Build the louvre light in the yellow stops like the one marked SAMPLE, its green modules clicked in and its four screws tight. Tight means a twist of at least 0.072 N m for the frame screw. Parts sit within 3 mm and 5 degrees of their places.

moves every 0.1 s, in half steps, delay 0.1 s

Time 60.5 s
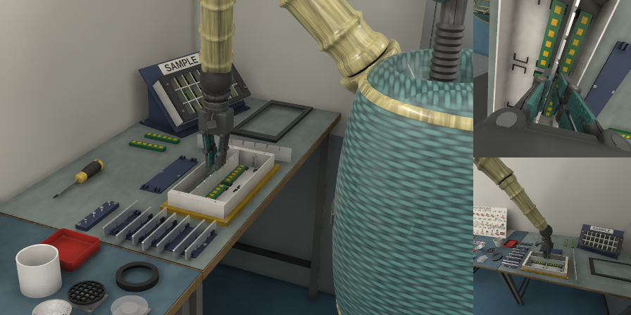C525 R488675630500600500407500537013e501520561

R442450565500452500500e506498515
R422484589500436500500e492520562
R415502598500428500500
R413502598500428500500
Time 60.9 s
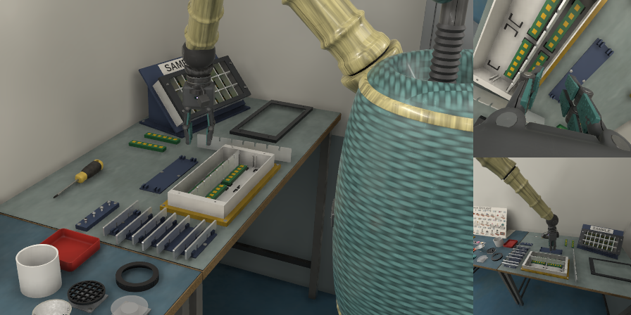C525 R473668648500600500400500493042e502522571

R416500594500428500500
R414500594502428502500
R413502596502428502500e497548590
R413504596500428502500e495558588
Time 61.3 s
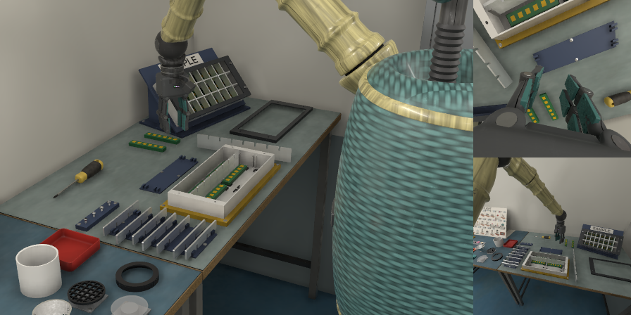C525 R454668669501600500419500442042e500532591

R412504594500428502500
R419514587502434502500
R439540569502448502500
R460562543502466502500
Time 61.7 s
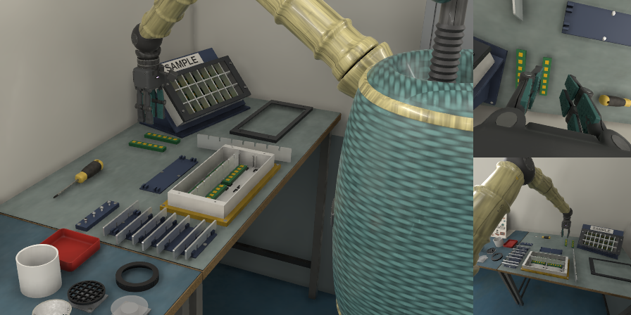C525 R436674689501600499458500409042e499548609

R481562520502484502500
R496544503
R500520496
R500504496
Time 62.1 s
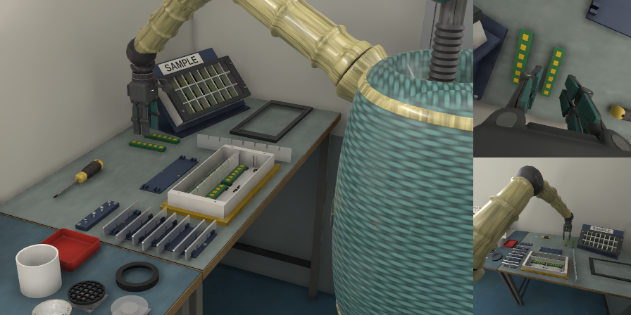C525 R435682690501600500462500408042e497555613

hold
hold
hold
R502522500500500502500
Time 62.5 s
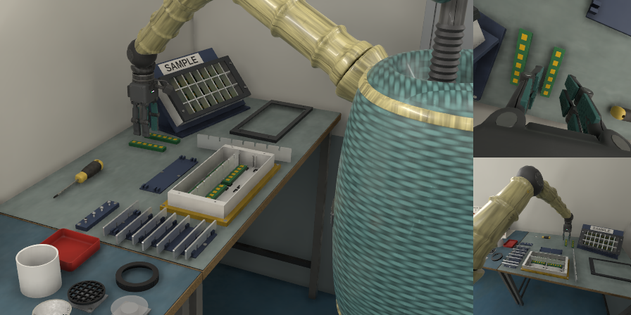C525 R435682690500600500462500408042e497555613

R502546502
R502554502
R500546500
R500524498
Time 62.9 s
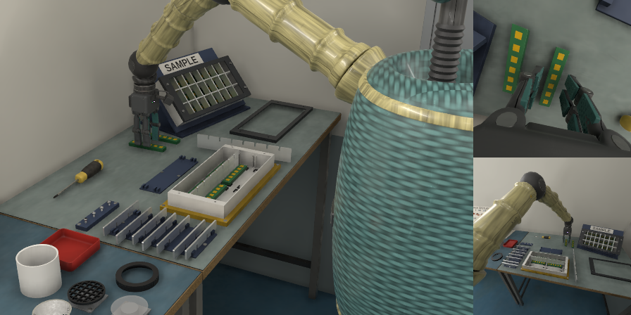C525 R435692691500600500461500408042e496561616

hold
hold
R500498498500500500473
hold
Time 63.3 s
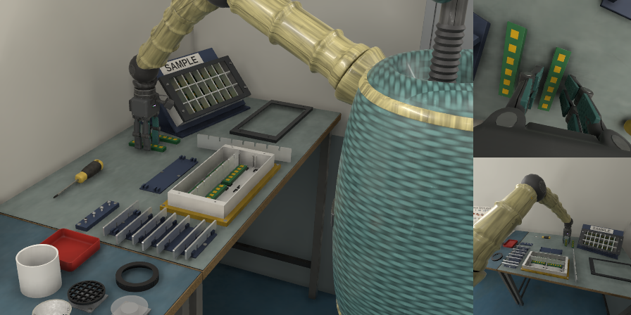C525 R435693690500600500462500408042e495562617

hold
hold
hold
hold
R500476500
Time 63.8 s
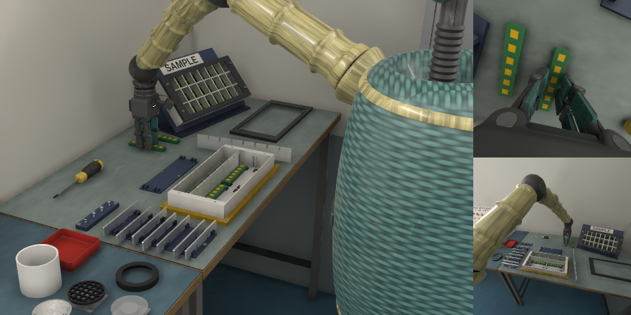C525 R435693690500600500462500408023e495562617

R502450496e506470487
R512428481498492500500e517446480
R525422463498482500500
R544446435494468499500
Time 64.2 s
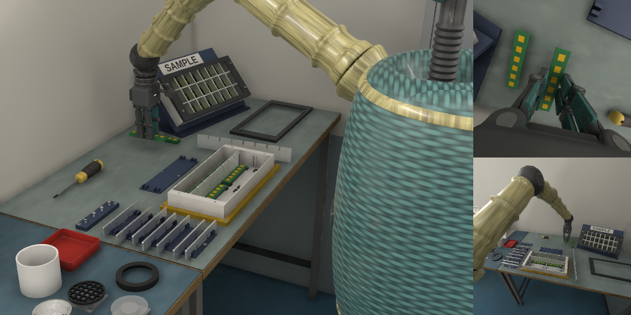C525 R439678685499600499471499404023e500550613

R564478409492454497500
R571494398490448497500
R571498396490446497500
R571498396490446497500
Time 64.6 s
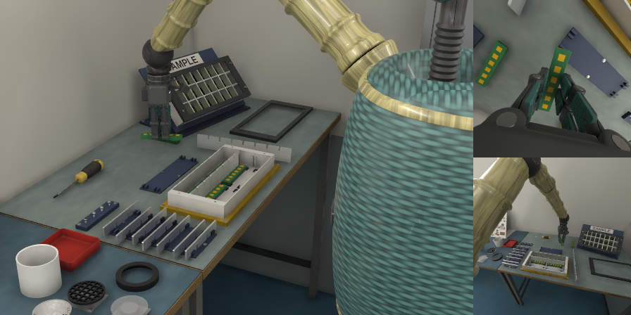C525 R454677663502600493510493401023e512534610

R573498396490446497500
R573500396491446495500
R573500396491446493500e533460478
R571500396493446491500
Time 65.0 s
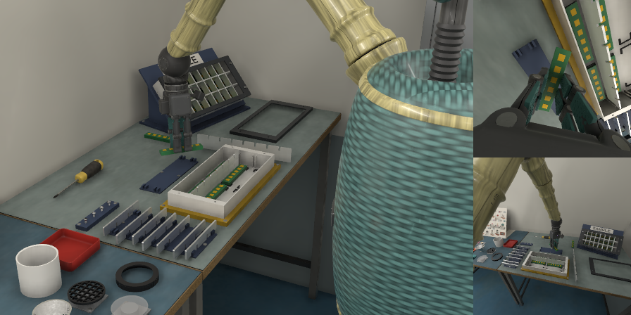C525 R468677644508599490544487411023e521523607

R573500396493446491500
R575498396493446491500
R573498398493448491500
R568500404495450491500
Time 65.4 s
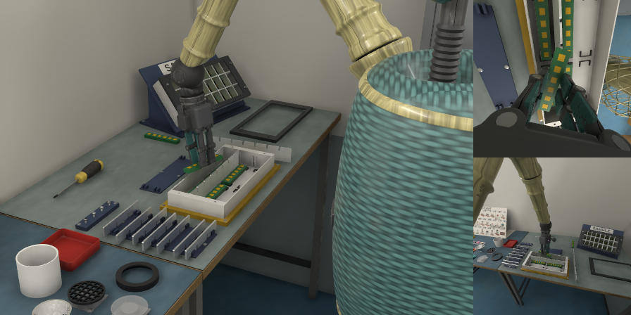C525 R485677621518598492575481436023e526515599

R559502415495456493500
R546506437497468494500
R529508459497478496500
R515508480
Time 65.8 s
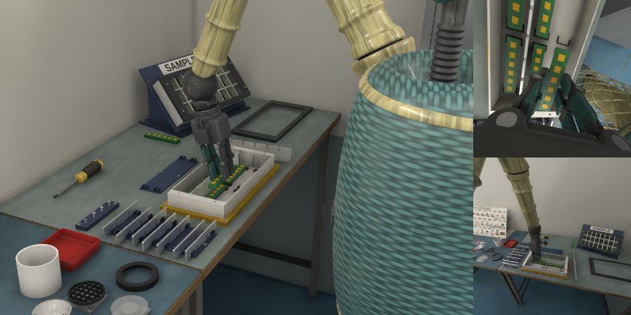C525 R495678606524597495588476459023e526512593

hold
hold
hold
hold
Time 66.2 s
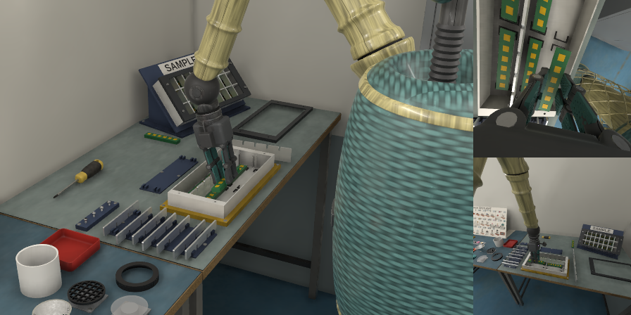C525 R495679606524597494588476459023e526512594

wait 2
R498500500
hold
R500500500500498500500
hold
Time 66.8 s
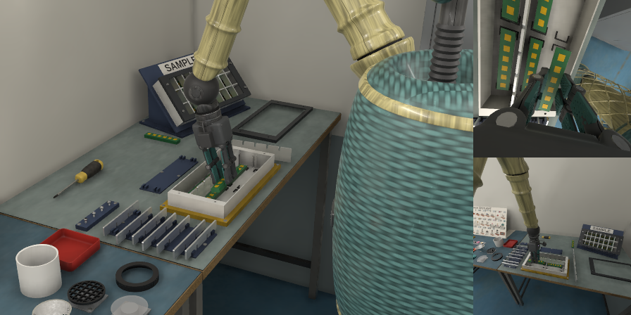C525 R495679607524597495588476459023e526512594

hold
R504514499
R510532499
R512544499502502500500
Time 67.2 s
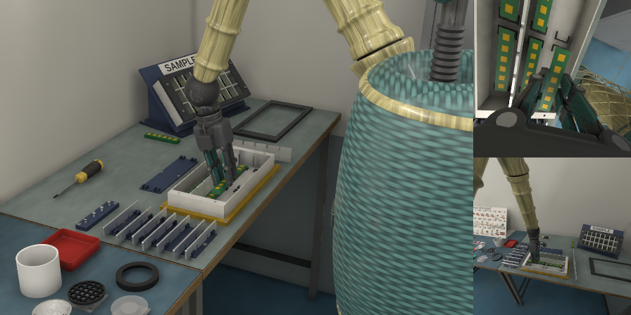C525 R496682607524597495588476460023e524515595

R514546500
R512536498
R508524497
R502512496
